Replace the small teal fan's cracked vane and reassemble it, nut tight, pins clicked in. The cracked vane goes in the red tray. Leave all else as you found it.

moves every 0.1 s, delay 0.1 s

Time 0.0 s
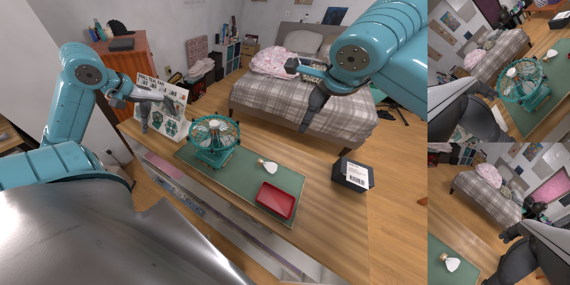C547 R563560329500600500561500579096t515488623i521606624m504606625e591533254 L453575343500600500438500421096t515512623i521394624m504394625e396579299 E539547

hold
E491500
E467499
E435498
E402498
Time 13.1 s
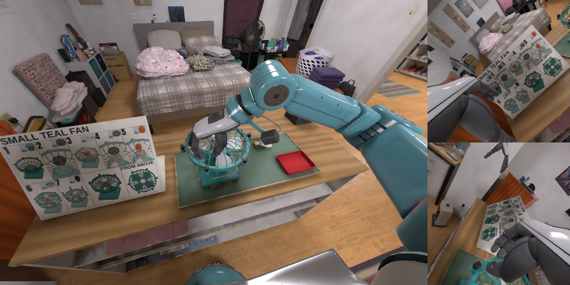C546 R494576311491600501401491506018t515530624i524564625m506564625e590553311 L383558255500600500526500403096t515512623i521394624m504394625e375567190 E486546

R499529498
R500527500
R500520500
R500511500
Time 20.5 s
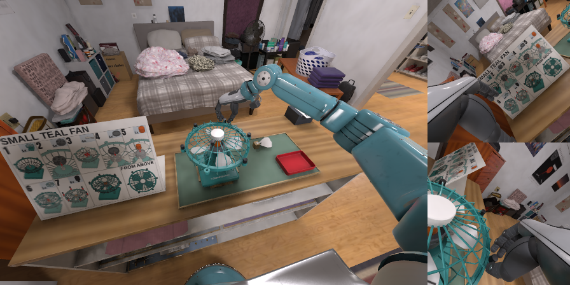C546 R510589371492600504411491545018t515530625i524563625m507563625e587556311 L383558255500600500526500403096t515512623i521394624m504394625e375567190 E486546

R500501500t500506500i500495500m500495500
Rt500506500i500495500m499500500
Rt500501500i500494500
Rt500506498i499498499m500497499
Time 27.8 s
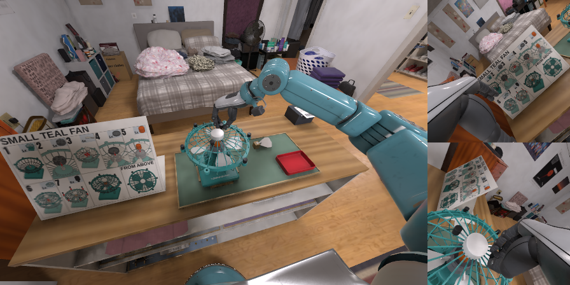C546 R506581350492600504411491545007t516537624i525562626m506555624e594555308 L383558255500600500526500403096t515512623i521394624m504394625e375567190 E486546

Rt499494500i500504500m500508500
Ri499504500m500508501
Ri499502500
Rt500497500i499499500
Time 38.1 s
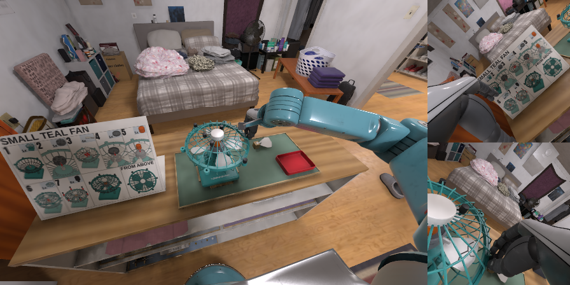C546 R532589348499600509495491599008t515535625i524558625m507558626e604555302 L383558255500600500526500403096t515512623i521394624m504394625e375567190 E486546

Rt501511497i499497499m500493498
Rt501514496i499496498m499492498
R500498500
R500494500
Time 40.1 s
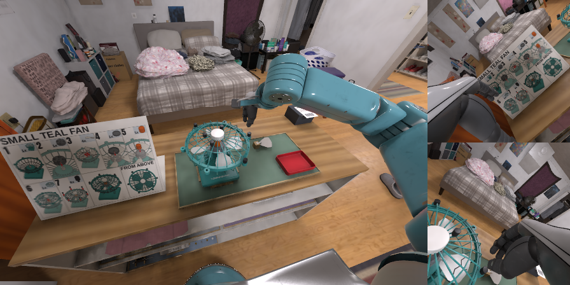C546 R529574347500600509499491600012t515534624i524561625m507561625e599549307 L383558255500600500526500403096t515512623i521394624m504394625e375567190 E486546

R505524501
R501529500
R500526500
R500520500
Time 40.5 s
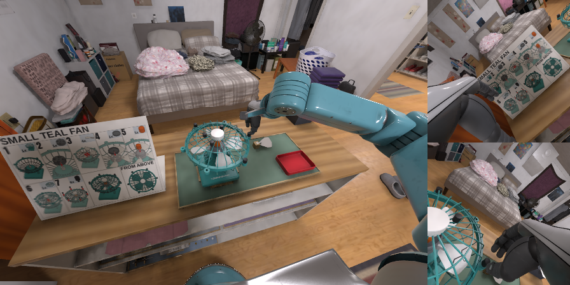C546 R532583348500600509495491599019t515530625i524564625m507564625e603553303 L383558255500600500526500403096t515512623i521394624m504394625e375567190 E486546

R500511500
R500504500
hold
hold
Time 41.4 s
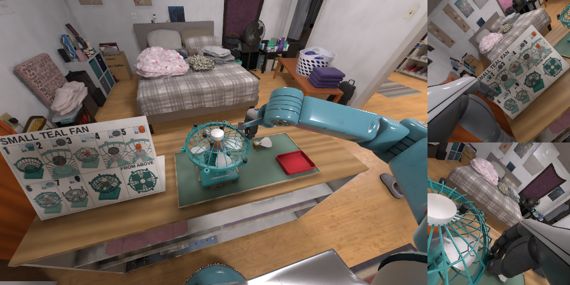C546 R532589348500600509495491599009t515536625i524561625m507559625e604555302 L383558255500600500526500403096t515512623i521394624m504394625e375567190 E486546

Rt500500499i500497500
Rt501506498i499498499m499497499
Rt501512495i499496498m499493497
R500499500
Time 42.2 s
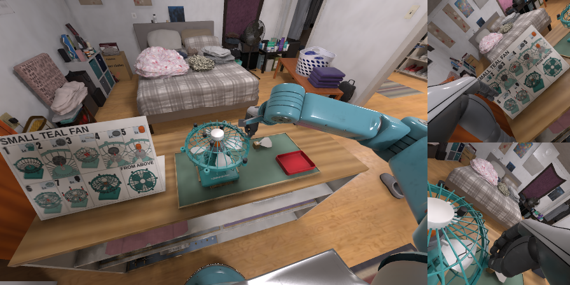C546 R531586348500600509495491599005t515538624i524559625m506557625e603555302 L383558255500600500526500403096t515512623i521394624m504394625e375567190 E486546

R495478499500502500500e493489508
R488480498500504500500
R477487496500508500500m500494497
R467495494500512500500e456499525
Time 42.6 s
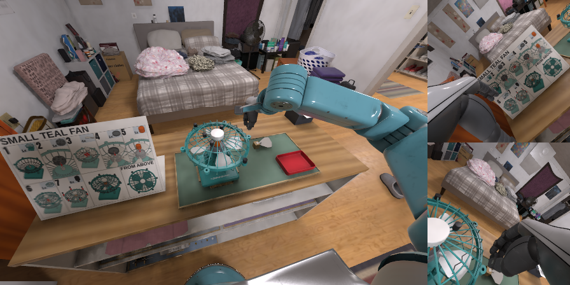C546 R528578348500600509500491600005t515538624i524559625m506557625e600551306 L383558255500600500526500403096t515512623i521394624m504394625e375567190 E486546

R461499493500514499500e451492525
R464500493500513499500t501515495i498492497m499493497e454486520
R475502495500509500500e469488512
R487506498500505500500e485494506
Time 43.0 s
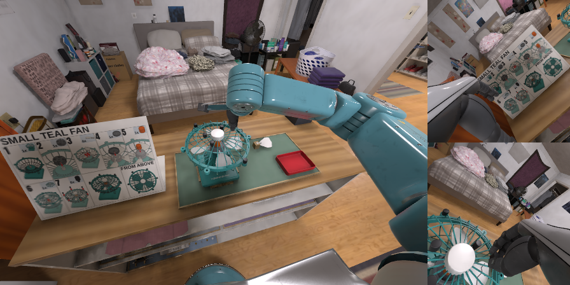C546 R513577345502600509518491598005t515538624i524559625m506557625e581548315 L383559255500600500526500403096t515512623i521394624m504394625e375567190 E486546

R496510500500502500500t501514495i498493497e495497502
R499511500t501510497i499495498m500495498e501499500
hold
Rt501511496i499494498
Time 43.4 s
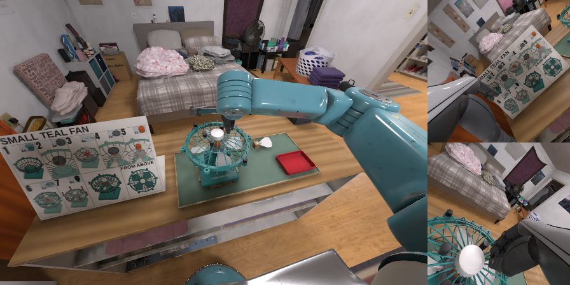C546 R511580344502600509521491597005t515538624i524559625m506557625e577546317 L383558255500600500526500403096t515512623i521394624m504394625e375567190 E486546

Rt501512495m500494497
Rt501513495
R500500500t501512496m500495497
Rt500505498i499497499m500498499
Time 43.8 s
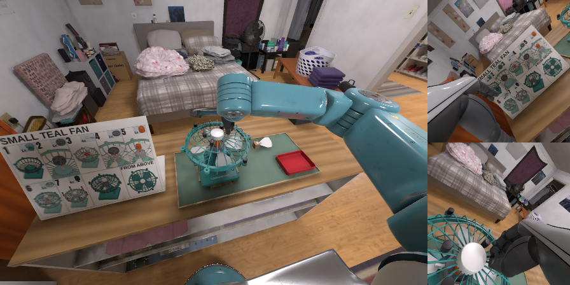C546 R511581344502600509521491597004t515538624i524559625m506557625e577546316 L383558255500600500526500403096t515512623i521394624m504394625e375567190 E486546

Rt500499500i500501500m500500501
Rt500499500m500501500
Rt500499500i500502500m500502500
Rt500498500i500502500m500503500
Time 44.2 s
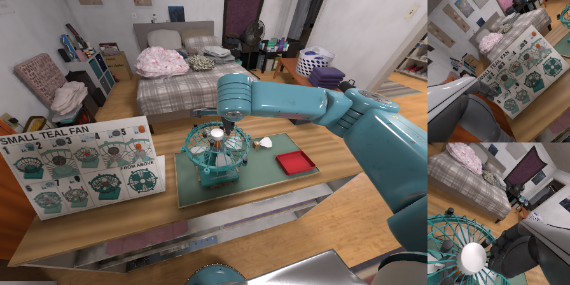C546 R511581344502600509521491597008t515536624i524560625m506558625e578546316 L383558255500600500526500403096t515512623i521394624m504394625e375567190 E486546

Rt500496500i500504500m500504500
Rt500492500i500506500m500506500
Rt500492500i500504500m500504500
Rt501492500i500501500
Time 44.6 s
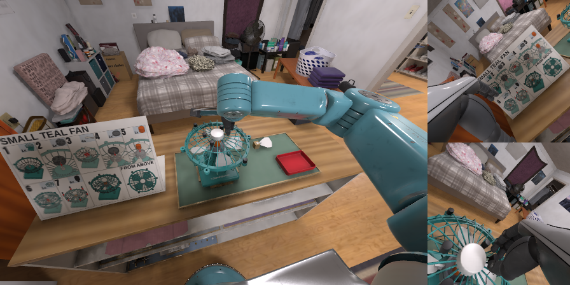C546 R511581344502600509521491597016t515534624i524565625m506563625e578546316 L383558255500600500526500403096t515512623i521394624m504394625e375567190 E486546

Rt500492501i500498500
R500495499e500492500
R500486500t500499501e500482501
R498482502500501500500t500502500e498477501
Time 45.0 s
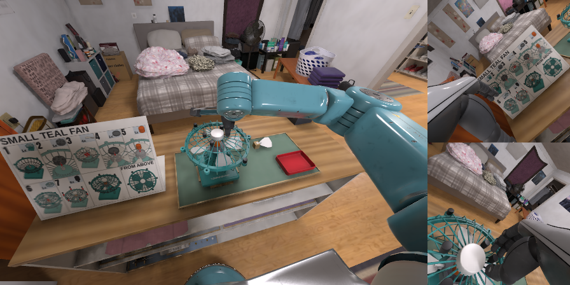C546 R511580344502600509521491597023t515526624i524564625m506564625e578545316 L383558255500600500526500403096t515512623i521394624m504394625e375567190 E486546

R494485503500502500500t500503500e493478502
R486490508500505500500e483478504
R478496512500507500500t500502500e471479505
R467498519500511500500t500501500e458475504
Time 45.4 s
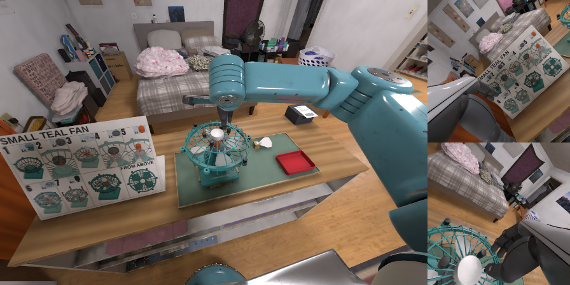C546 R507574346503600508526491596021t515529624i524564625m506564625e574536317 L383558254500600500526500403096t515512623i521394624m504394625e375567190 E486546

R458499523500513500500e445472501
R455500525501514500500e438477497
R456500525501514501500e438491494
R463501521501512501500e446501492
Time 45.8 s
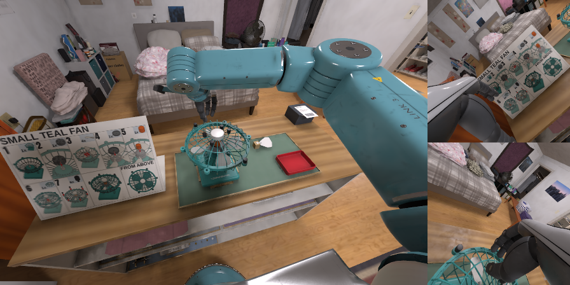C546 R490574356505600508543491590020t515529624i524564625m506564625e553525318 L383558255500600500526500403096t515512623i521394624m504394625e375567190 E486546

R472504516501509500500
R482511510501506500500
R490520505
R496525503501501501500
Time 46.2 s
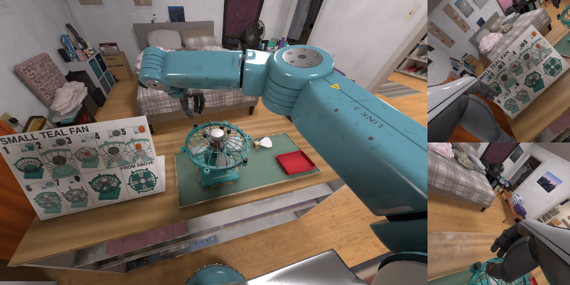C546 R480577362505600507554491584020t515529624i524564625m506564625e534527314 L383558255500600500526500403096t515512623i521394624m504394625e375567190 E486546

R500526501
R500522500500500500500
R500518500
R500511500
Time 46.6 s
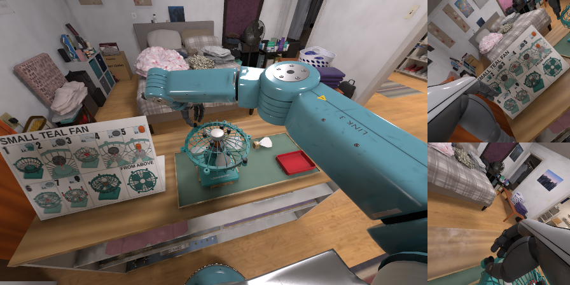C546 R479587362505600507554491583020t515529624i524564625m506564625e532533314 L383558255500600500526500403096t515512623i521394624m504394625e375567190 E486546

hold
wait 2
Rt500505500i500496500m500495500
R499500500
Rt500505500i499496500m500495500
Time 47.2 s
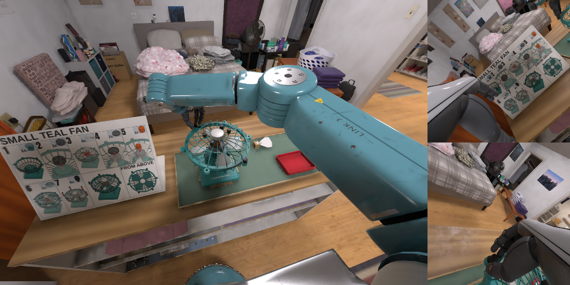C546 R479589362505600507554491583018t515530624i524563625m506564625e532535314 L383558255500600500526500403096t515512623i521394624m504394625e375567190 E486546

Rt500505500i499496500m500495500
Rt500504500i500496500m500495500
Rt500505500i500496500m500499500
Rt500503499i500499500m500498499
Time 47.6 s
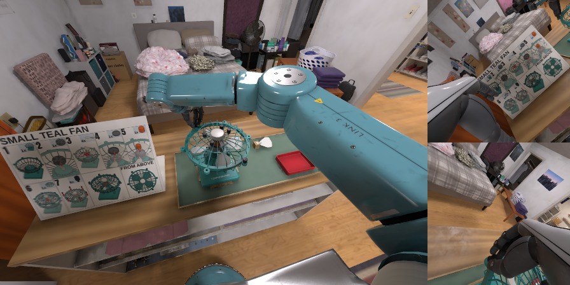C546 R479589362505600507554491583008t515535625i524558625m506558626e532535314 L383558255500600500526500403096t515512623i521394624m504394625e375567190 E486546

Rt501509496i499497498m500495497
Rt501513495i498495498m500492496
Rt501510496i499496498m500494497
R500498500t501510497i499495499
R500494500
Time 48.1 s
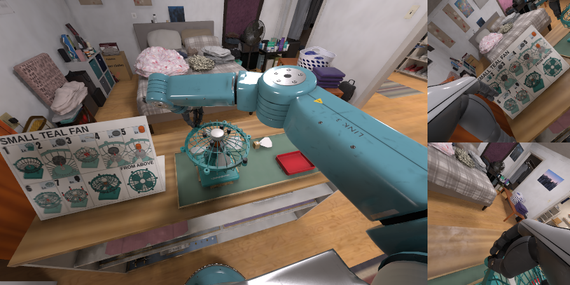C546 R479589362505600507554491583005t516537624i524558625m506558625e532535314 L383558255500600500526500403096t515512623i521394624m504394625e375567190 E486546

R499487500
R499480500t501512496i499495498m500493497e499486498
R501476498t501513495i499494497
R504478495500501500500t500508497i499496498m500495498
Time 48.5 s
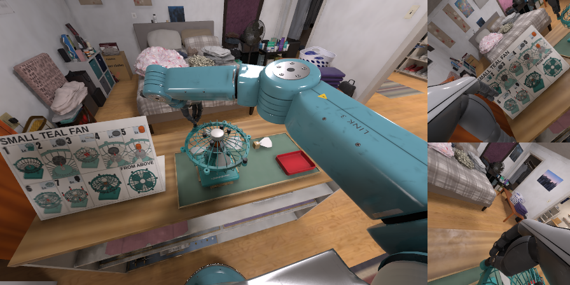C546 R479583362505600508554491583000t516544622i523554624m506553623e532532314 L383558255500600500526500403096t515512623i521394624m504394625e375567190 E486546

R510483489500503500500t500507498
R514490485500505500500t499495503i501500502m500499502
Rt499497503i501499502m500499502
R503500497t499499502i501498501
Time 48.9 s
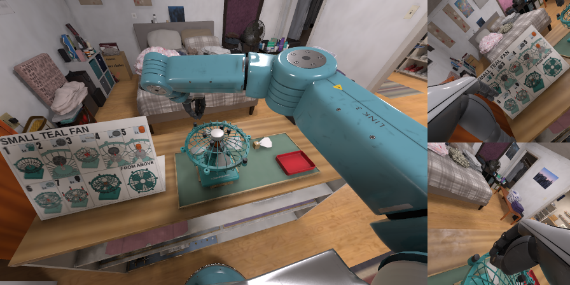C546 R483577357505600508558491581000t516543623i524555625m507552624e536528315 L383558255500600500526500403096t515512623i521394624m504394625e375567190 E486546

Rt500501500i500498499
Rt500508497i499495498m499495498
R500499500t500510496i498494498m499494497
R499494501t500503498i499499499m500500498
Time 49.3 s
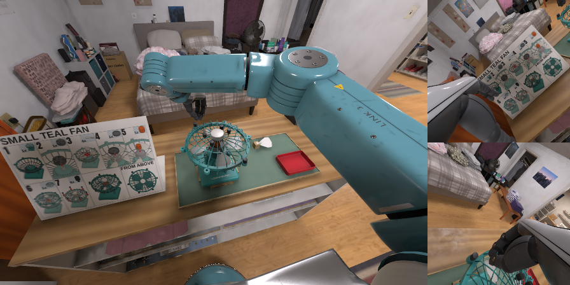C546 R483577357505600507558491581000t516544624i524552625m506551625e537528315 L383558255500600500526500403096t515512623i521394624m504394625e375567190 E486546

R497490504500499500500t500492500i501507500m500509500
R492493509500497500500t500486501i501512500m500514501
R489500512500496500500m500512501
R491511510i499507501
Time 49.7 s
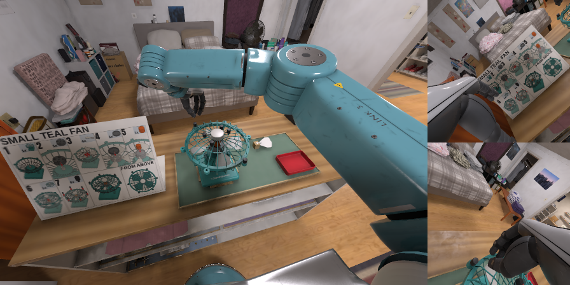C546 R481574360505600507556491582010t516535624i524560625m506560625e535527314 L383558255500600500526500403096t515512623i521394624m504394625e375567190 E486546

R495520506500498500500
R498526503
R499527501
R500524500
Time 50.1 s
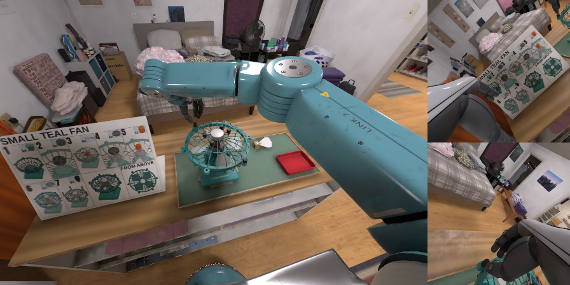C546 R479583362505600507554491584019t516530625i523565626m506564625e532531314 L383558255500600500526500403096t515512623i521394624m504394625e375567190 E486546

R500517500
hold
R500502500
hold
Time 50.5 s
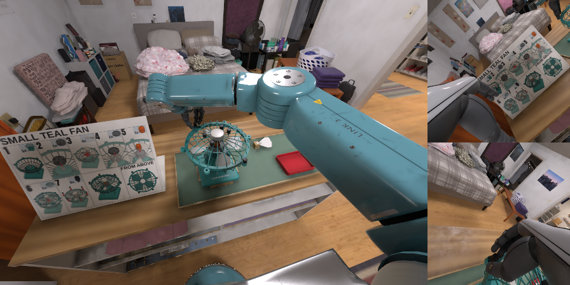C546 R479589362505600507554491584020t516530625i523565626m506564625e532536314 L383558255500600500526500403096t515512623i521394624m504394625e375567190 E486546

hold
R501501499
R501502499
hold
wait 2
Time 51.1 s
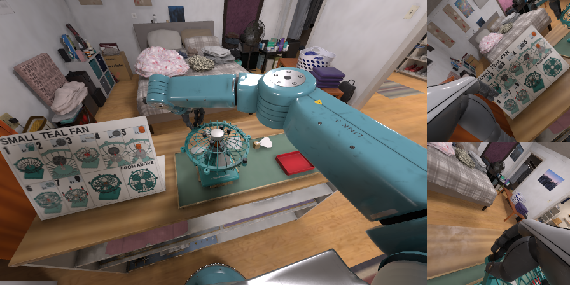C546 R479589362505600507554491584020t516530625i523565626m506564625e532536315 L383558255500600500526500403096t515512623i521394624m504394625e375567190 E486546

Rt499506500i500493500m500495500
hold
Ri500493499
Rt500505500i500498499m500495500
Rt500505500m500495500
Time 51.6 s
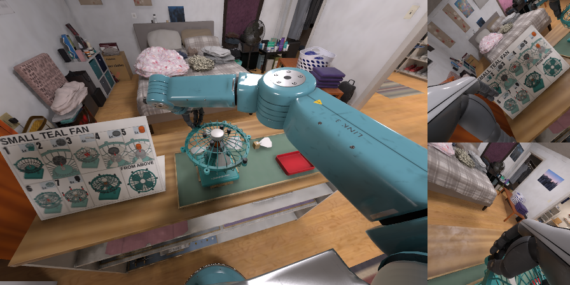C546 R479589362505600507554491584009t515535625i524559626m506560625e532536314 L383558255500600500526500403096t515512623i521394624m504394625e375567190 E486546

Rt500500499m500495500
Rt500504498i500497499m500499499
Rt501510496i499494498m500497497
Rt502516494i499491497m500495496
Rt501514496i499493498
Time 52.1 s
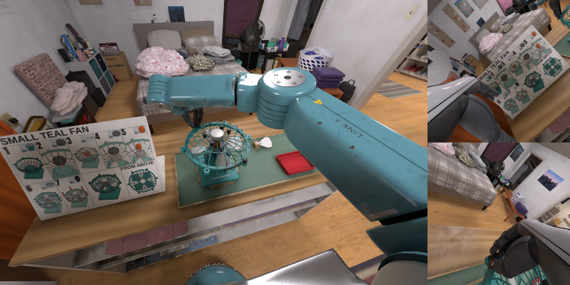C546 R479589362505600507554491584006t515537624i524558625m506558625e532536314 L383558255500600500526500403096t515512623i521394624m504394625e375567190 E486546

R500497500
R500493500i498493498
R500487500m499494498e500489499
R500480500t502514495i498491497
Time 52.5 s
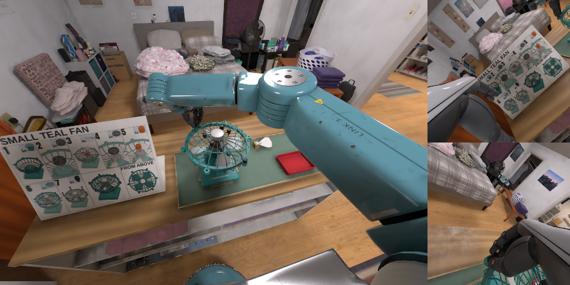C546 R479588362505600507554491584005t515538624i524558626m507557624e532535314 L383558255500600500526500403096t515512623i521394624m504394625e375567190 E486546

R502478498500501500500
R505479495500502500500
R510483489500503500500
R517490480500506500500e516491504
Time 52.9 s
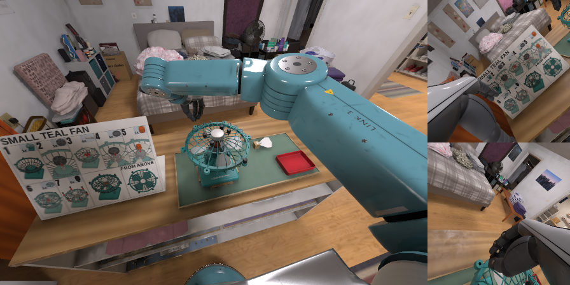C546 R481579360505600508556491583004t515538624i525558625m506557625e533530314 L383559255500600500526500403096t515512623i521394624m504394625e375567190 E486546

R523496474500508500500e521485503
R526499471500509499500e521481501
R522500475499508499500e516481499
R514504483499505500500e510488499
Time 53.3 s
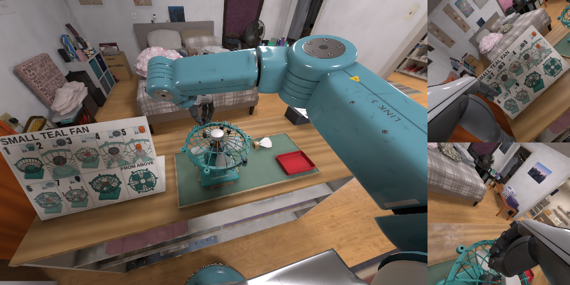C546 R490577350506600508564490576004t515538624i525558625m506557625e541524316 L383559255500600500526500403096t515512623i521394624m504394625e375567190 E486546

R507508492e504496500
R503511497499501499500e499500500
R501510499e497499499
R500505500e498498499
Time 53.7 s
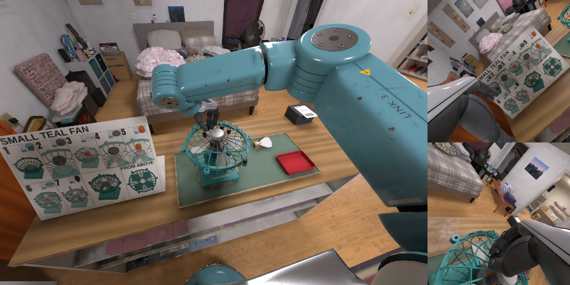C546 R493580346506600507567491574004t515538624i525558625m506557625e544521315 L383558255500600500526500403096t515512623i521394624m504394625e375567190 E486546

hold
hold
hold
Rt502511496i498493497m500496498
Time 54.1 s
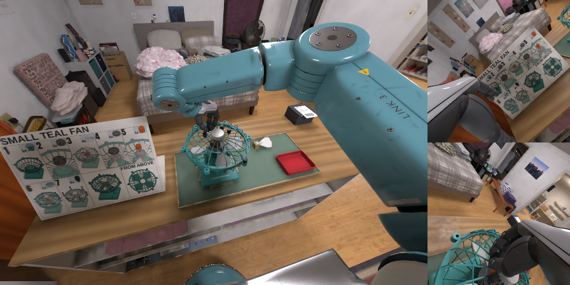C546 R493581346506600506567491574004t515538624i525558625m506557625e543521315 L383558255500600500526500403096t515512623i521394624m504394625e375567190 E486546

Rt501504499i499498499m500498499
Rt500499500i500501500m500501500
Rt500499500i500501500
Rt500498500i500502500m500502500
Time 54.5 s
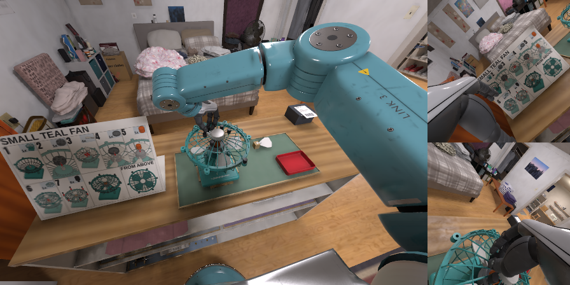C546 R493581346506600506567491574007t515537624i525559626m506558625e543521315 L383558255500600500526500403096t515512623i521394624m504394625e375567190 E486546

Rt500498500i500502500m500503500
Rt500493500i500505500m500506500
Rt500492500m500506500
Rt500491500i499503500m500503500
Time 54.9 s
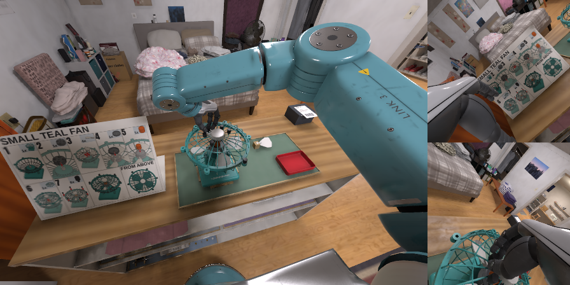C546 R493581346506600506567491574014t515534624i525563626m506562625e543521315 L383558255500600500526500403096t515512623i521394624m504394625e375567190 E486546

Rt500493500i499500500
R499499500t500494501
R499491500t500500501
R500483500t500502501e501486497
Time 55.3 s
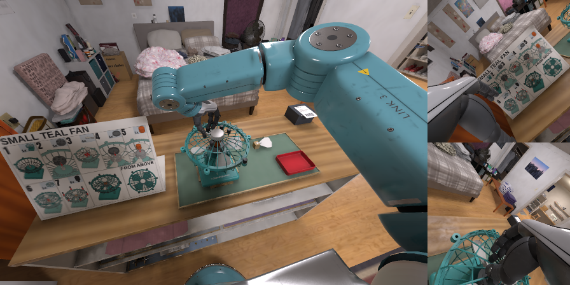C546 R493581346506600506567491574023t515526624i524564626m506564625e543521315 L383558255500600500526500403096t515512623i521394624m504394625e375567190 E486546

R504482497500501500500t500503500e504482495
R508486493500502500500e506482495
R516492486500504500500e512481495
R524498478500506500500e517481495
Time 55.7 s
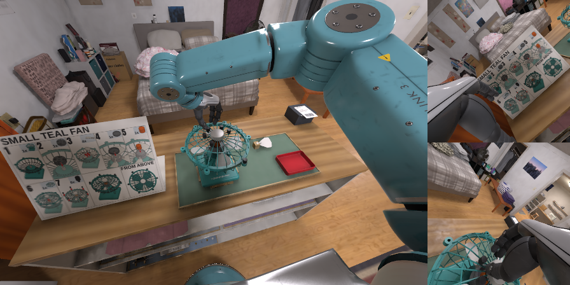C546 R495574345506600506568491573020t515529625i524564626m506564625e545515314 L383559255500600500526500403096t515512623i521394624m504394625e375567190 E486546

R533499469500508500500e520474491
R539500464500510500500e521468486
R541500462500511500500e520465482
R539500463499511500500e520474485
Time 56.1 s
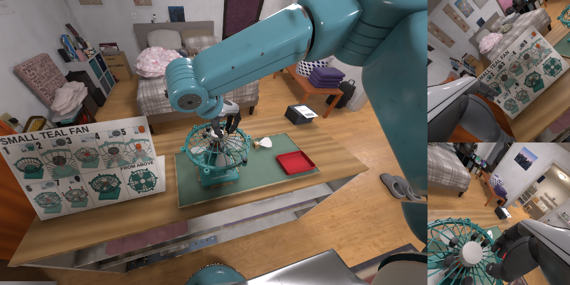C546 R509574331506600507576491564020t515529625i524564626m506564625e553504310 L383558255500600500526500403096t515512623i521394624m504394625e375567190 E486546

R533501469499509499500
R525505477499506499500
R515513486499504499500
R507521493
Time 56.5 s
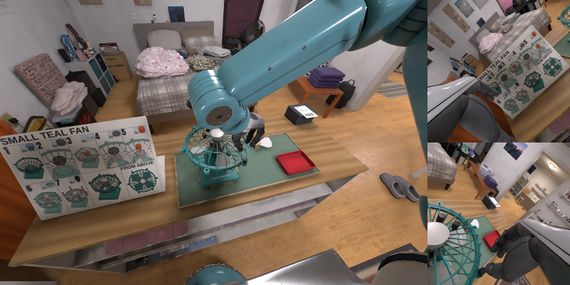C546 R522575320507600506583491555020t515529625i524564626m506564625e560497306 L383558255500600500526500403096t515512623i521394624m504394625e375567190 E486546

R503527497
R501527499
R500523500
R500517500
